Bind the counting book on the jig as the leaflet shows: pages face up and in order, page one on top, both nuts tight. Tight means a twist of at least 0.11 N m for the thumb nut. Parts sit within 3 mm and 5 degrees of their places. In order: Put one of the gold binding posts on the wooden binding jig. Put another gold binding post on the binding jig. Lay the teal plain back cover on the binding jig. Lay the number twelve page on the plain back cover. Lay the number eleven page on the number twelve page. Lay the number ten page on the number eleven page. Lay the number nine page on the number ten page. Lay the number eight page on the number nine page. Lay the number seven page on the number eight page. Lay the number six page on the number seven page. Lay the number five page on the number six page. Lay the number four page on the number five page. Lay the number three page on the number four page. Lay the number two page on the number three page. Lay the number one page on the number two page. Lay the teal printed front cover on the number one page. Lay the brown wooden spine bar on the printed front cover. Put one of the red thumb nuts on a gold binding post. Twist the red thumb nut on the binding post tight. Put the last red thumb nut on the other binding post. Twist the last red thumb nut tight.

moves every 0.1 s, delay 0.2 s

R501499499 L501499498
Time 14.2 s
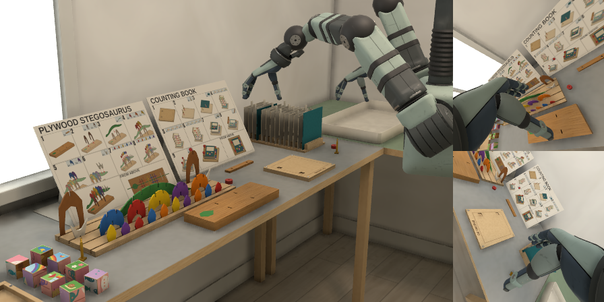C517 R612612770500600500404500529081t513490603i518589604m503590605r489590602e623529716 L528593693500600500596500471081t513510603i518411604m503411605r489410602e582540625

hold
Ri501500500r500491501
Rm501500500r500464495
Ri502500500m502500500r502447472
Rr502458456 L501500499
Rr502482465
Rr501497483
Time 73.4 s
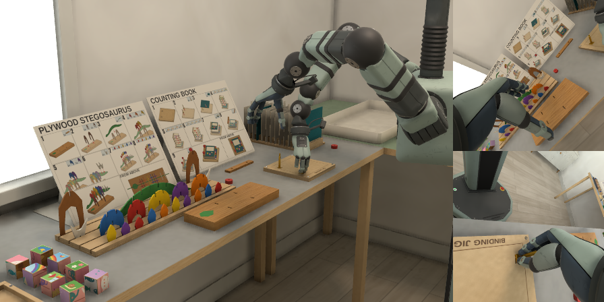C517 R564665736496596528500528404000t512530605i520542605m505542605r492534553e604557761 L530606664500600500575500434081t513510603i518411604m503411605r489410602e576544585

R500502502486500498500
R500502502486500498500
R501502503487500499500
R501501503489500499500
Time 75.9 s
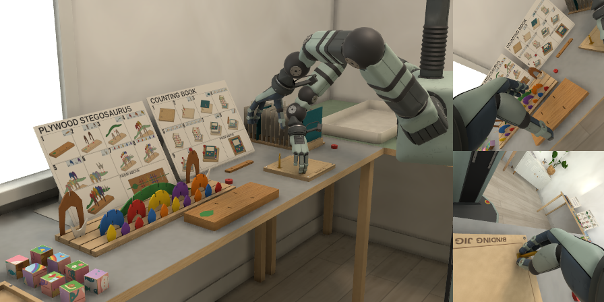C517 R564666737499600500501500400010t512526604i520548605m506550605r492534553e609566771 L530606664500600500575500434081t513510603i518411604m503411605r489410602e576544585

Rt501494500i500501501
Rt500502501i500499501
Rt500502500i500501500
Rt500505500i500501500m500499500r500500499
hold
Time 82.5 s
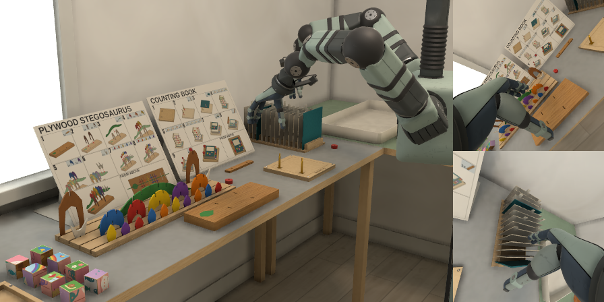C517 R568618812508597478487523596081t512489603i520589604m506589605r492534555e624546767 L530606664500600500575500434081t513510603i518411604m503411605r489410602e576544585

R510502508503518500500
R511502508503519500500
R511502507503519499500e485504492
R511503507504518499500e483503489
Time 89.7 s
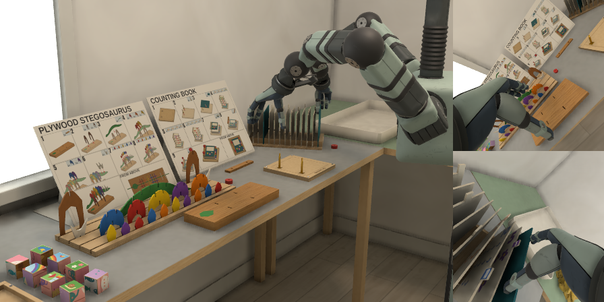C517 R596636834500600501544499590081t511488602i520582606m506589605r492534555e621549768 L530606664500600500575500434081t513510603i518411604m503411605r489410602e576544585

Rt501501500
R501499501499497500500
R502499503499494500500i500498500
R503498504500493500500t499501500
R503498505500493500500
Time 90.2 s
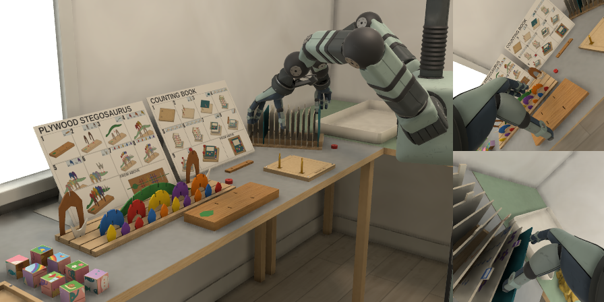C517 R595636834500600500542500591081t515488602i521580607m506589605r492534555e622549768 L530606664500600500575500434081t513510603i518411604m503411605r489410602e576544585

R503499506500493501500t494503501i501499501
R503499506501493501500
R502499506500492500500t493504501i501501500
R502499507500492499500t493506501i502502499
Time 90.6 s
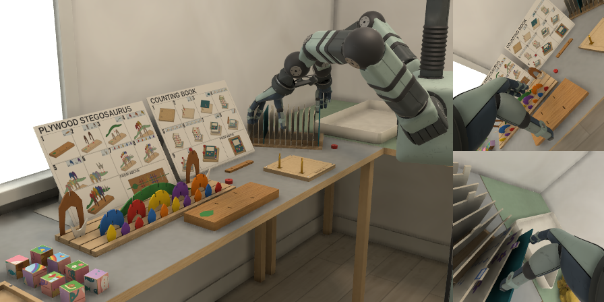C517 R596636837500600500533500594081t518487602i519579607m506589605r492534555e625548770 L530606664500600500575500434081t513510603i518411604m503411605r489410602e576544585

R502499508500492500500i503503499
R502499508501492500500i504504499
R502499508501492500500t491504500
R502499508501492500500t490504500i505503499
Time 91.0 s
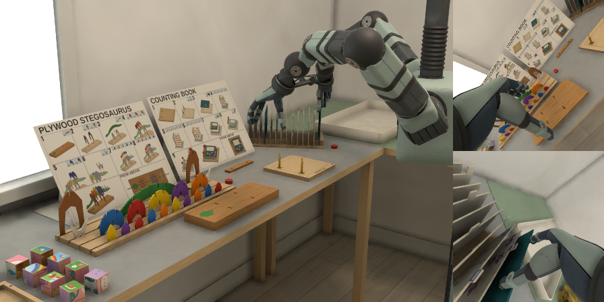C517 R597636840500600500524500597081t520489603i517580606m506589605r492534555e628548771 L530606664500600500575500434081t513510603i518411604m503411605r489410602e576544585

R501499507501491500500t489505500
R501499506500491500500t492505501i506503499
R501498506500491500500t491505501
R500498506501491500500t490505501
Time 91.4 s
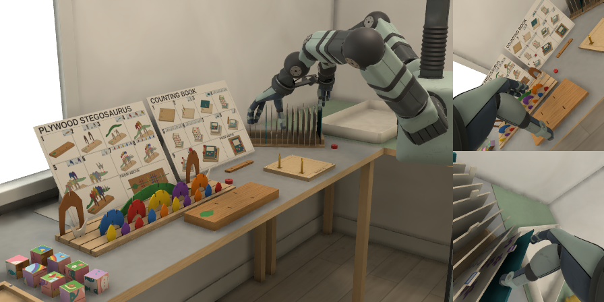C517 R598636843500600500515500599081t522491602i517581606m506589605r492534555e630549772 L530606664500600500575500434081t513510603i518411604m503411605r489410602e576544585

R500499506501491501500t489503500i505500500
R500498506501491501500t488501500i504499500
R500498506501491500500t488500500i504498501
R500499505501492500500t487500499i504497501
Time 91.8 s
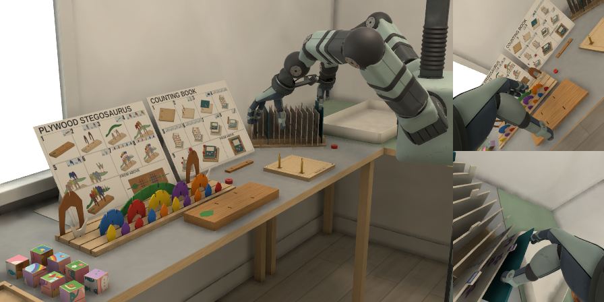C517 R598636847500600500505500600079t522495603i519584605m506589605r492534555e632550774 L530606664500600500575500434081t513510603i518411604m503411605r489410602e576544585

R500499505500492500500t487501499i504497501
R500498505500491500500t487501500i504497501
R499499505500491500500
R499498505500491500500t488502500i503496501
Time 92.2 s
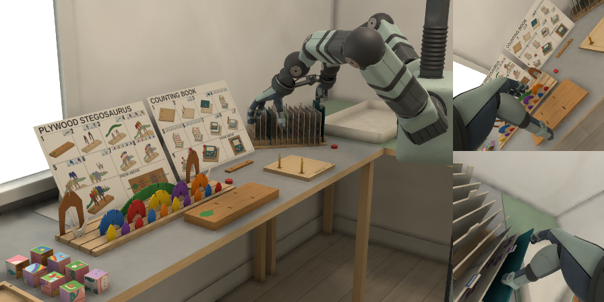C517 R597636850500600500496500600080t520493603i519582606m506589605r492534555e634551775 L530606664500600500575500434081t513510603i518411604m503411605r489410602e576544585

R499499505500491500500i503497500
R499499505500492500500t488503499i503498500
R498499505500492500500i503498500
R498498505500492500500i503496501
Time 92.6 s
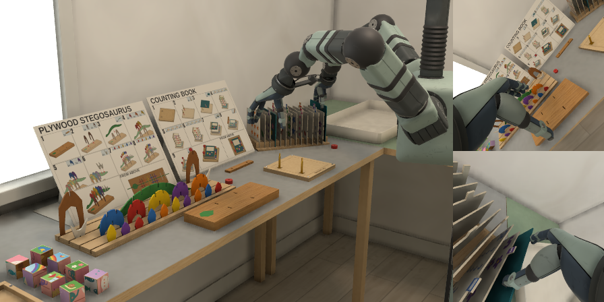C517 R597636852500600500486500599080t517492603i520581606m506589605r492534555e635552776 L530606664500600500575500434081t513510603i518411604m503411605r489410602e576544585

R500498503500494500500
hold
hold
hold
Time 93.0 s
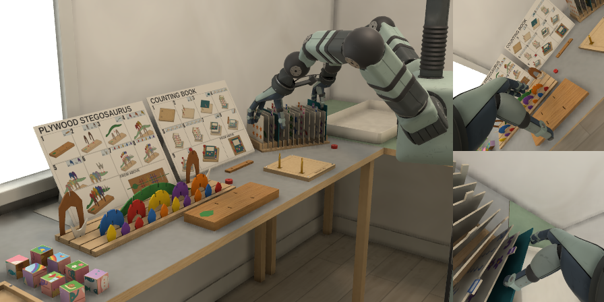C517 R596636855500600500478500598080t516493603i520581606m506589605r492534555e636553778 L530606664500600500575500434081t513510603i518411604m503411605r489410602e576544585

Ri502497501
Rt491502500
Ri502497500
Ri502497500
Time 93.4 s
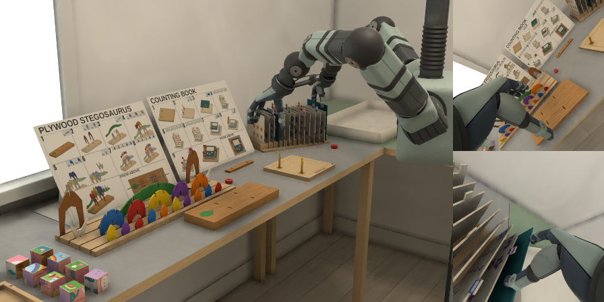C517 R596636855500600500478500598079t515493603i520581606m506589605r492534555e636553778 L530606664500600500575500434081t513510603i518411604m503411605r489410602e576544585

R501499498500498500500i502498500
hold
hold
Ri502497501
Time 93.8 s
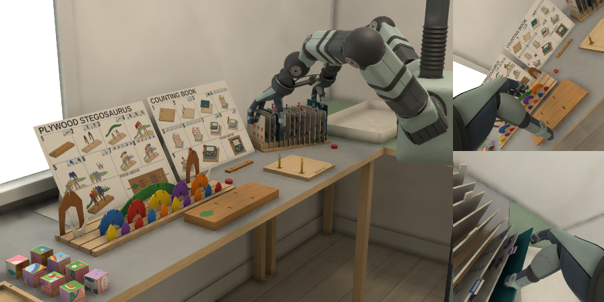C517 R596636855500600500478500597079t514494603i520581606m506589605r492534555e636553778 L530606664500600500575500434081t513510603i518411604m503411605r489410602e576544585

R501498499500498500500
Ri501496501
hold
hold
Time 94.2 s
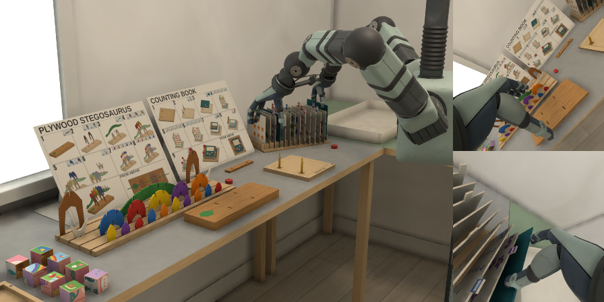C517 R596636855500600500477500597079t514494603i520582606m506589605r492534555e636553778 L530606664500600500575500434081t513510603i518411604m503411605r489410602e576544585

Rt493501499
hold
Ri501496501
hold
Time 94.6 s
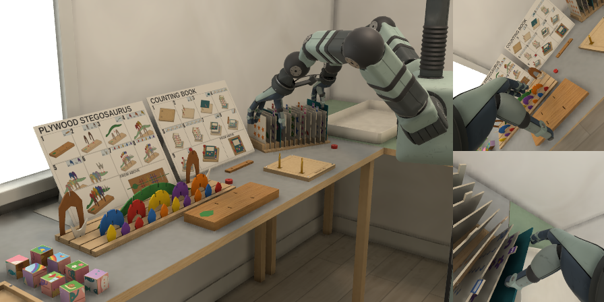C517 R596636855500600500477500597079t513494603i520582606m506589605r492534555e636553778 L530606664500600500575500434081t513510603i518411604m503411605r489410602e576544585

Rt494501500
Ri501496501
hold
Ri501497500
Rt495501499
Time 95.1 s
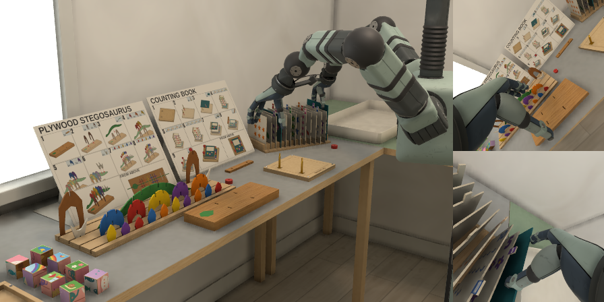C517 R596636855500600500477500597079t513493603i519581606m506589605r492534555e636553778 L530606664500600500575500434081t513510603i518411604m503411605r489410602e576544585

hold
Ri501497501
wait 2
R498498502500495500500t496501500i501498500
R496499506500491500500i502499500
R495499508500489500500i502499500
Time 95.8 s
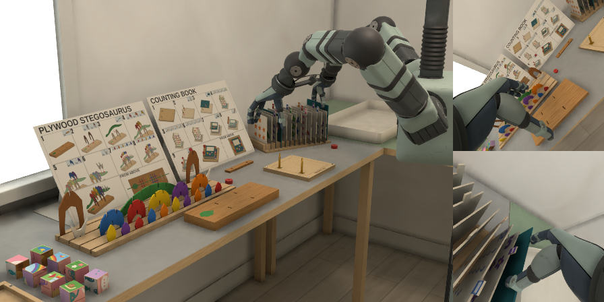C517 R596636855500600500477500597078t513494602i519580607m506589605r492534555e636553778 L530606664500600500575500434081t513510603i518411604m503411605r489410602e576544585

R494498509500487500500
R493498510500486500500
R493499509500487500500i504499501
R493499508501487501500t491502500
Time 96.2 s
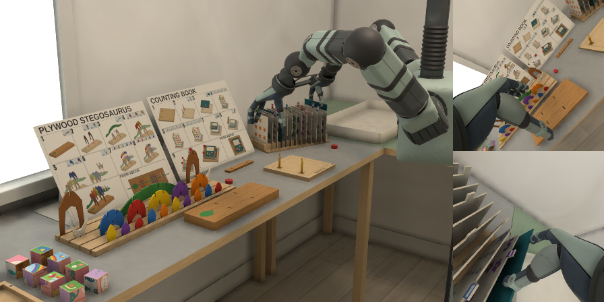C517 R594636859500600500463500593079t516493603i518579606m506589605r492534555e636557780 L530606664499600500575500434081t513510603i518411604m503411605r489410602e576544585

R493499507501487501500i504500500
R492499506500486500500t490502500i505500499
R491499506500486500500i505501499
R492499506500488500500t489502500
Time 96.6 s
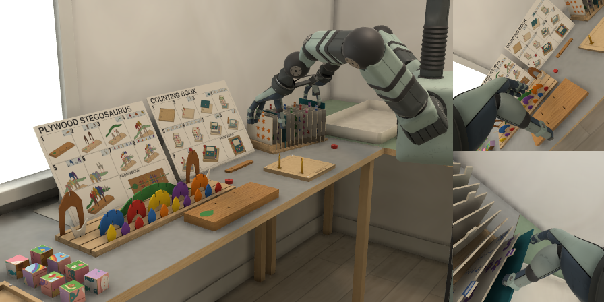C517 R591636863500600500450500587080t518492603i518581607m506589605r492534555e636562783 L530606664500600500575500434081t513510603i518411604m503411605r489410602e576544585

R494499504500490501500i505501500
R498499501501496501500
R501499499501503500500i505500500
R501499498501506500500t489501499i504499500
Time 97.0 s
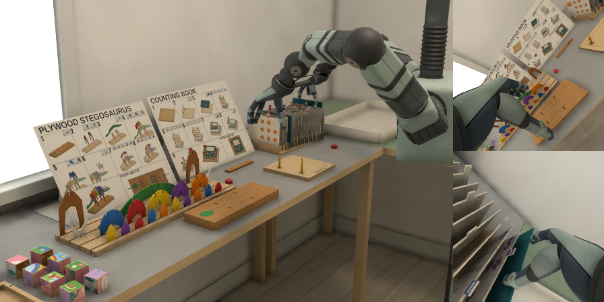C517 R587636866500600499436501577079t517493603i519581606m506589605r492534555e634569785 L530606664500600500575500434081t513510603i518411604m503411605r489410602e576544585

R501497498501506500500
R502487498500504501500i501499500
R502476499
R501472498t496500500i500499501
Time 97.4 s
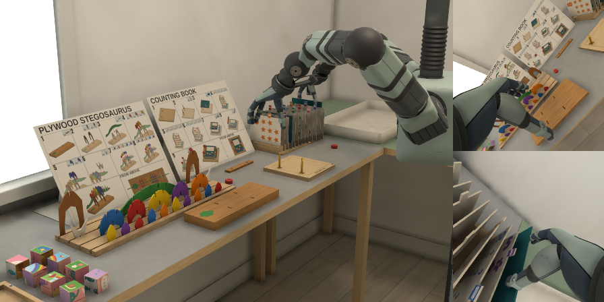C517 R587636866500600500442500581078t512494603i522581606m506589605r492534555e633568784 L530606664500600500575500434081t513510603i518411604m503411605r489410602e576544585

R500475498t498500500i500498501
R501485498t504496501i498506499
Rt505495501i498509498
Rt504496500
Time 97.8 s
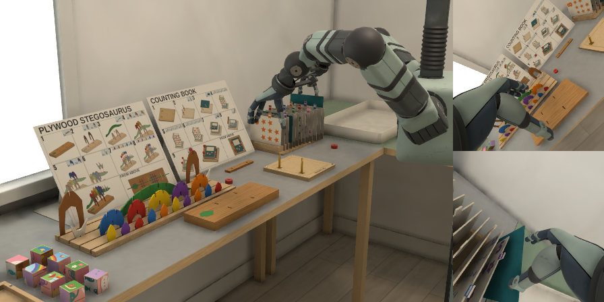C517 R587626866499600500444499583078t507494603i522580607m506589605r492534555e634563782 L530606664499600500575500434081t513510603i518411604m503411605r489410602e576544585

hold
hold
Rt501500500
hold
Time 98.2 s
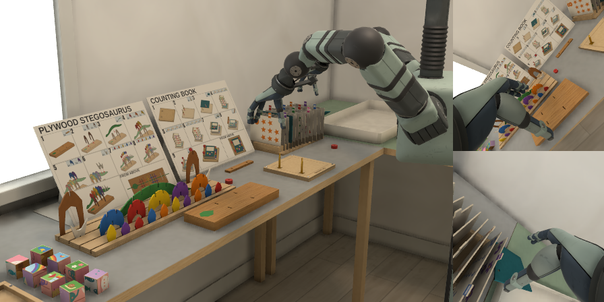C517 R587625866500600500444500583081t512489603i520589604m506589605r492534555e634563782 L530606664500600500575500434081t513510603i518411604m503411605r489410602e576544585

hold
hold
hold
R502498499499504501500t500506501i500499500m500499500
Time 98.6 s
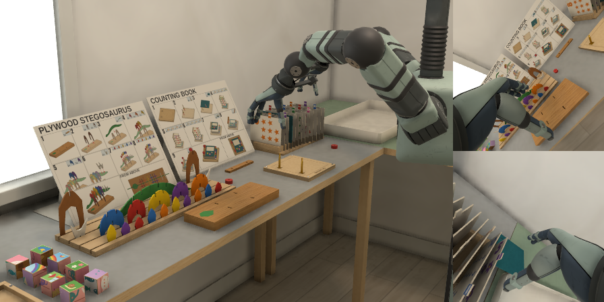C517 R587625866500600500443500582081t513489603i520589604m506589605r492534555e634563782 L530606664500600500575500434081t513510603i518411604m503411605r489410602e576544585

R503499498497508504500t500509501i500496501m500495500
R504499498496511506500t500511501i500493501m500492500
R505499498495514507500t500511500i500491500m500490500
R506499498494516508500t500511500i500490500m500490500
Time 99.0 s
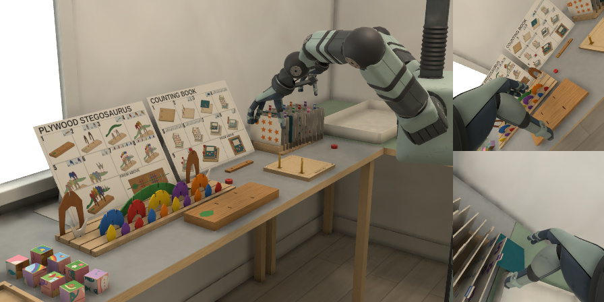C517 R587625866497600498448500586080t513495604i520587605m506587605r492534555e634562782 L530606664500600500575500434081t513510603i518411604m503411605r489410602e576544585

R506500497494516508500t500511500i500490500m500489500
R506501497494516508500t500511500i500490500m500489500
R506501498494516507500t500511500i500489500m500489500
R506501498494515507500t500511500i500489500m500489500
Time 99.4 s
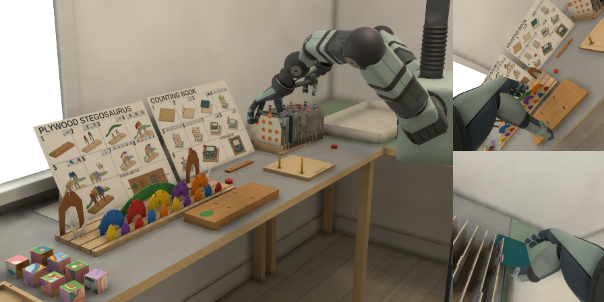C517 R589625866486599492466503594057t513507604i520576605m506576605r492534555e637562783 L530606664500600500575500434081t513510603i518411604m503411605r489410602e576544585

R506501498495515508500t500510500i500489500m500489500
R506502498495516507500t500508500i500489500m500489500
R506503497494516507500t500500499i500498500m500499500r500500499
R506503497494515507500t500501500i500499500m500499500
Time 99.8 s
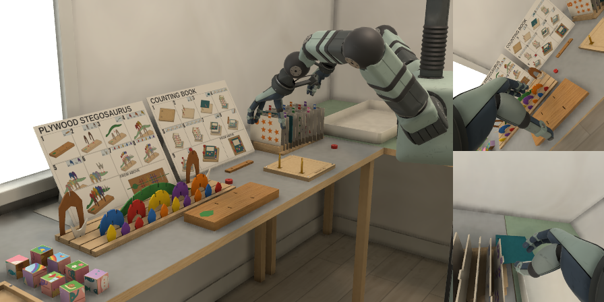C517 R591626865470595488491509599027t513521604i520560606m506560605r492534555e640561783 L530606664500600500575500434081t513510603i518411604m503411605r489410602e576544585

R506503498494515507500i500497500m500497500r500500501
R506503498495516507500t500499500i500497499m500498499r500500501
R506503498495516507500t500501500i500497500m500498500r500500499
R506504498494516507500t500502500m500498500r500500499
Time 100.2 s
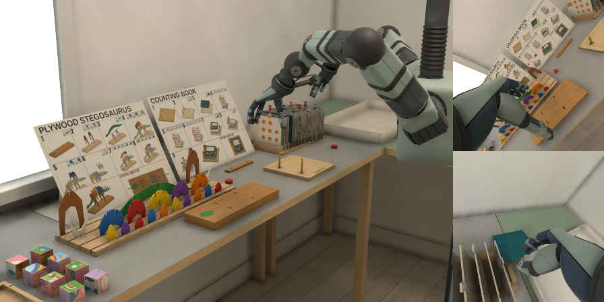C517 R592628864459590488511518598020t513524604i520556606m506557605r492534555e643562784 L530606664500600500575500434081t513510603i518411604m503411605r489410602e576544585

R506505498494516507500t500502500i500499500m500499500
R506505498494515507500t500501500m500499500r500500501
R506505498494515508500t500501500
R505505498494516508500
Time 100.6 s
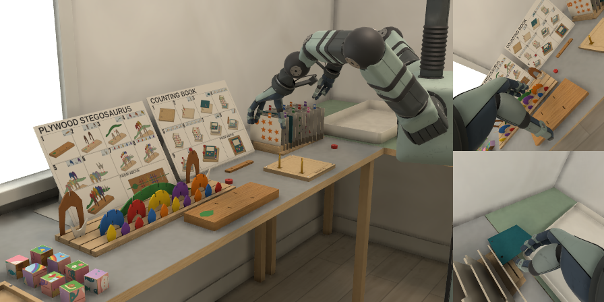C517 R594630864447584492532528590016t513525604i520553606m506553605r492534555e645563785 L530606664500600500575500434081t513510603i518411604m503411605r489410602e576544585

R506505498494516507500
R505505498494516507500
R504506498494516507500
R505507498494515507500
